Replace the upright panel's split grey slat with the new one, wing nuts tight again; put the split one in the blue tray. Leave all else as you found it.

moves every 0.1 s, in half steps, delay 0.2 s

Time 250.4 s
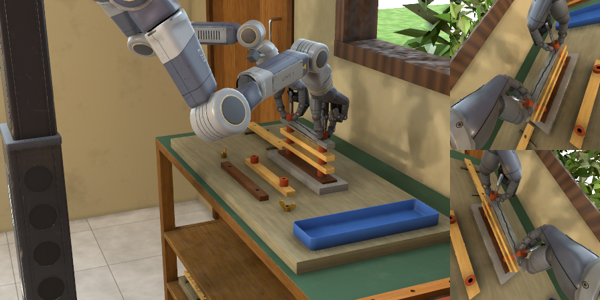C519 R559630650499600498556502583014t515531624i524560625m506561626r490540563l479539557e497595570 L542630692497600501403497525015t516469624i524439625m506439625r490460564l479460558e445581724

Rl500500498 Li499505498m500505498r500500497l500500498
Ri499495499r500501497l500500498
Rt501512497m500493498l500501498 L498498499t501491497i499505498r500500497l500499498
R498490499r500501498 L498488499t501490497l500499498
R498478499i499494498r500501498l500501499 L498478499r500499497l500499498
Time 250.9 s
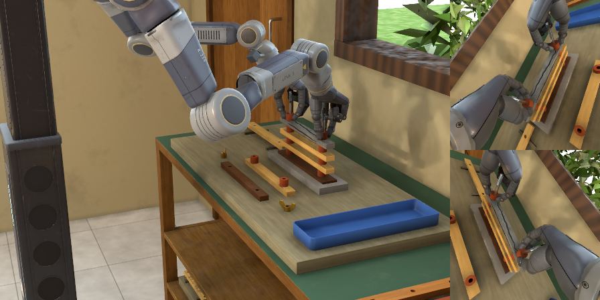C519 R559630650499600498556502583014t515531624i524560625m506560625r490540559l479540553e497595570 L542630692497600501403497525014t515469624i523440625m506440625r490460560l479460555e445581724

R498468499m499492497l500501499 L498468499i499506498m500506498l500499498
R496460498t501513496r500501499 L498460499
R496452498r499501499 L498452499t501489497r499499499e511478515
R498448499t501514496 L496448498
R498448499r499501499e529480499 L496446498
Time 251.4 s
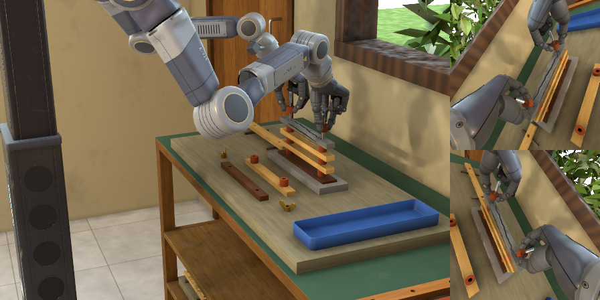C519 R559624650499600498556502583014t515531624i524560625m506560626r490542557l478541551e499593570 L543624692497600501403497525014t515469624i523440625m506440625r491459557l478458552e445579725

R498448499i499494498 L498448499r500498499
R497458497 L499458497t501488497
R496470498 L499472497m500507497
R498482499 L498482499
R498488499 L498488499
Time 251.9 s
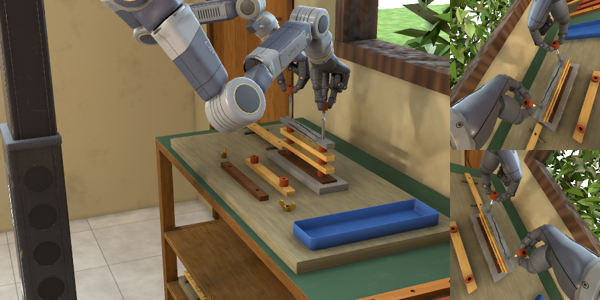C519 R559610650499600498556502583013t515532624i524560625m506560626r489543556l478541551e505590570 L542610692497600501403497525014t515469624i523440625m506440625r490457556l478458551e448574728

L498494499
R498496499 L498496499
hold
hold
hold
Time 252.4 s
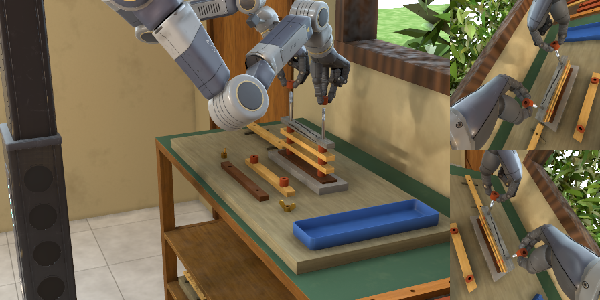C519 R559608650499600498556502583013t515532624i524560625m506560626r489543556l478541551e506589570 L543608692497600501403497525014t515469624i523440625m507440625r490457556l478458551e449573729

R495494485 L486494507
R490492468 L472492516
R484514446501500498500 L451514530
R477540425502500496500 L434540540502500501500e428528507
R474554416502500496500 L426552547e415532502
